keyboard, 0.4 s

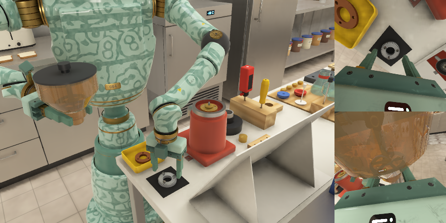R -220 295 529, 86 18 -48, -48 0 -88, 52. L -19 547 613, -1 100 -1, 91 1 -42, 70. Base. Camera 1374, -2 49 87, 100 3 0

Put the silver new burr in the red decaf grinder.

R> x10 L> a1 f19 s1
